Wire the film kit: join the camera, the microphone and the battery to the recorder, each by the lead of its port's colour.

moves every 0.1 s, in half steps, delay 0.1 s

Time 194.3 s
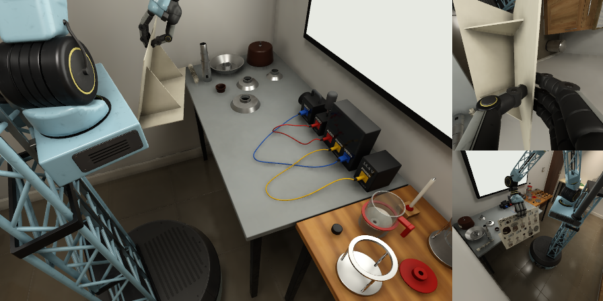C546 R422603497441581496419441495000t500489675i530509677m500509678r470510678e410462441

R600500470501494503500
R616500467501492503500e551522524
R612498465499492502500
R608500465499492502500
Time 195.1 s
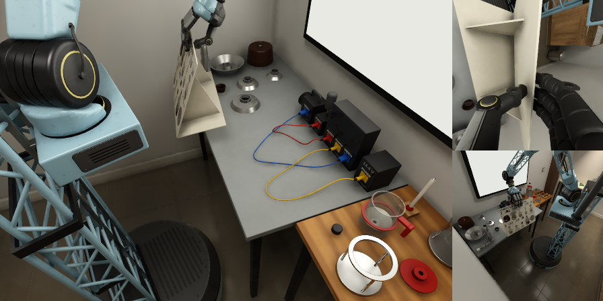C546 R466603482440579490422439486000t500489675i530509677m500509678r470510678e431470447

R603502446499494502500
R600502442499494502500
R598502441499494502500
R598502441499494502500
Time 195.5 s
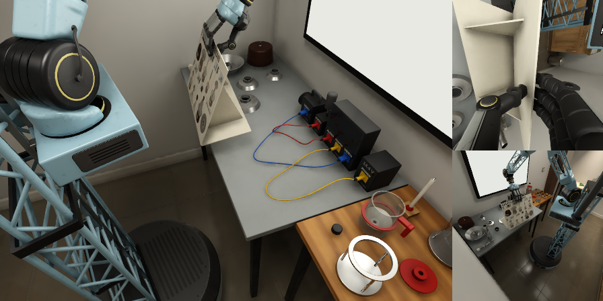C546 R486604470440579487423438483000t500489675i530509677m500509678r470510678e444475448

R598504439499494502500
R598504439499494502500
R598502439499494502500
R599502440499494502500
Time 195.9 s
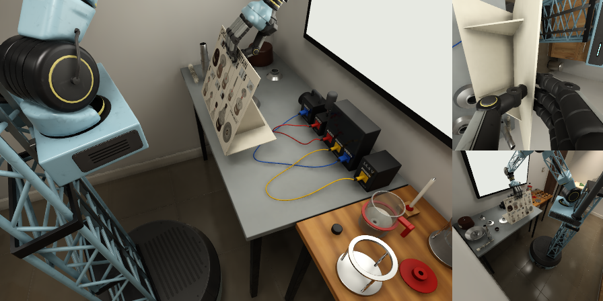C546 R506604458439578484425437480000t500489675i530509677m500509678r470510678e457482447

R598502439499492502500
R598504439499492502500
R598504439500494500500
R598506439499494502500
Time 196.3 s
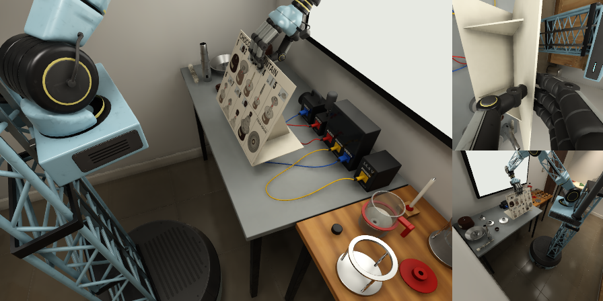C546 R526605446439577481427436477000t500489675i530509677m500509678r470510678e471490445

R591518446
R576540461499496502500
R554556478
R529558494500498500500
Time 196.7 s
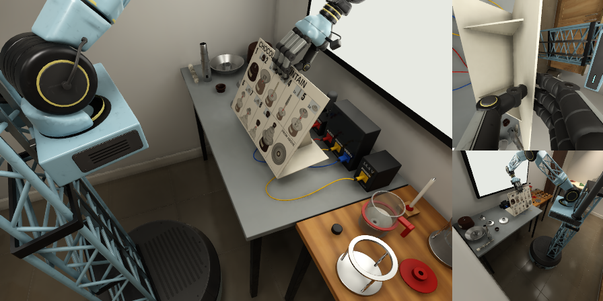C546 R542612437438576479428435475000t500489675i530509677m500509678r470510678e485501442

R513542501
R501520503m500486493r500487493
hold
hold
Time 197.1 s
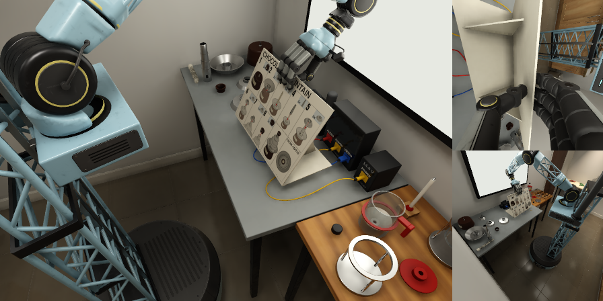C546 R544618437439576479428435475000t500489675i530509677m500509678r470509678e487505443

R500498500
hold
R500502500
R494518499
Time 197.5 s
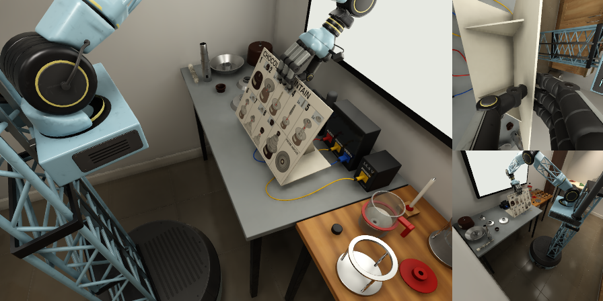C546 R544618437439576479428435475000t500489675i530509677m500509678r470509678e487505443

R489536498
R489542498
R496534500
R498518499
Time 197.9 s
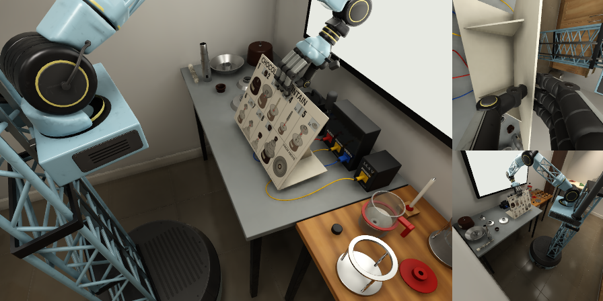C546 R542626437439576479428435475000t500489675i530509677m500509678r470509678e488508445

hold
hold
hold
R500500500
R500504500
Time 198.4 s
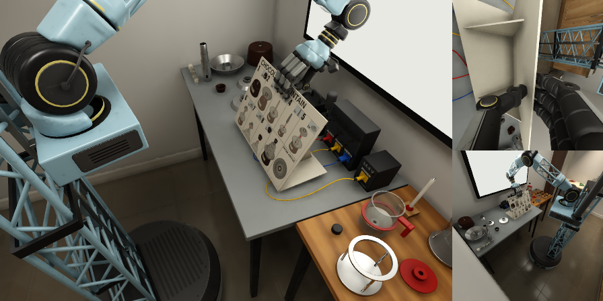C546 R542627437439576479428435475000t500489675i530509677m500509678r470509678e488509445

R500506500
R500506500
R501506498
R501506498e497514512
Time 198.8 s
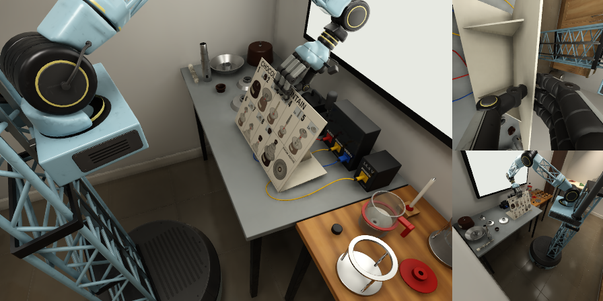C546 R542628437439576479428435475000t500489675i530509677m500509678r470509678e488510445

R500506500e493518519
R499506502e491518520
R500496500e504496493
R499496497e506488485
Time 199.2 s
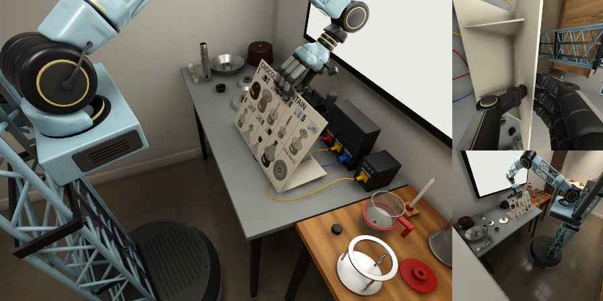C546 R542629437439576479428435475000t500489675i530509677m500509678r470509678e488512447

hold
hold
hold
hold
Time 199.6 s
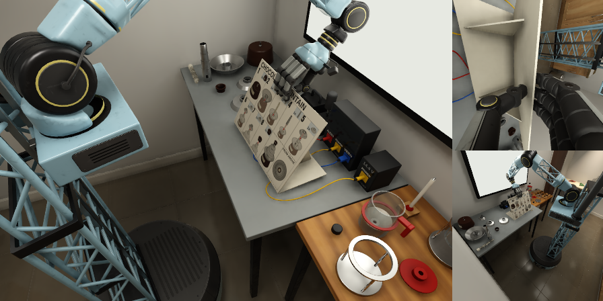C546 R542629437439576479428435475000t500489675i530509677m500509678r470509678e488511446

R503498499
R508500502
R510502503501500503500
R511504504500500504500
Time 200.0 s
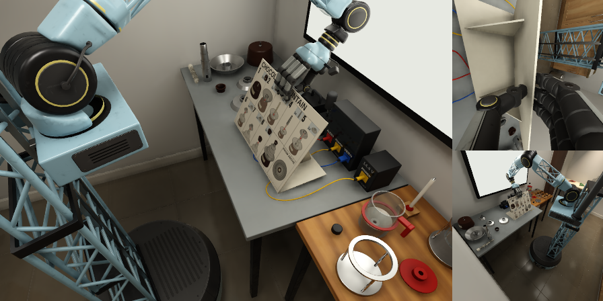C546 R543629437439576479428435475000t500489675i530509677m500509678r470509678e489512446

R510504503
R511504504498500503500
R511504502
R511504502
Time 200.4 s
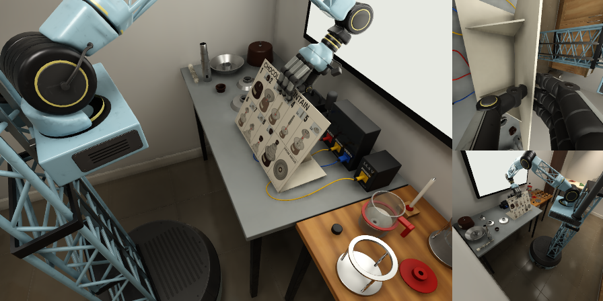C546 R545630438437574478430433475000t500489675i530509678m500509678r470509678e491516446

R511504502501500503500
R510506503
R511506504500500504500
R498498499500500500500
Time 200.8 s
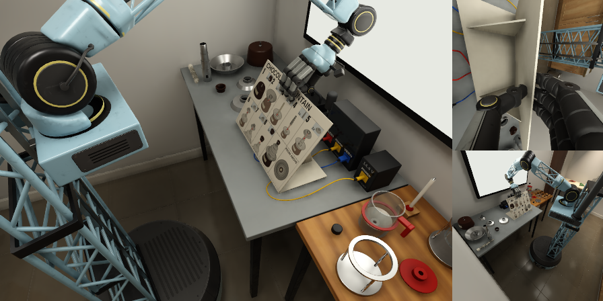C546 R547631439436573478431432476000t500489675i530509678m500509678r470509677e494519445

R493498496500500500500
hold
R500500500
hold
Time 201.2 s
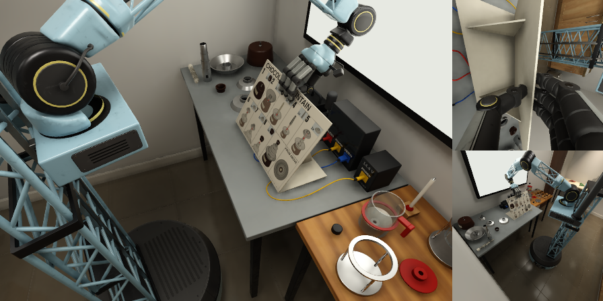C546 R547631438436573478431432476000t500489675i530509678m500509678r470509677e493518445

hold
R498500499t500514494i500490496m500489495r500491496
Rt500505499i500497499m500496499r500497499
Rt500499500i500501500m500501500r500501500
hold
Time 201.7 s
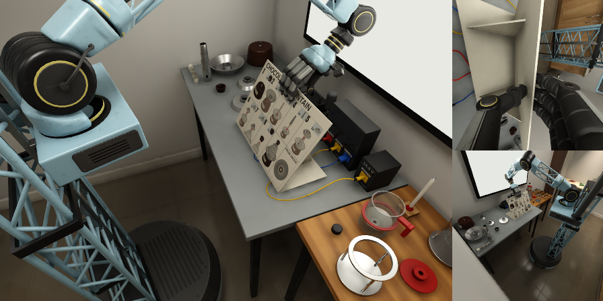C546 R546630438436573478431432476000t500488676i530511678m500510678r470510678e493518445

Rt500499499i500500499r500500499
Ri500500499m500500499r500500499
Rt500497500i500503500m500503500r500503500
Rt500493500i500507500m500508500r500508500
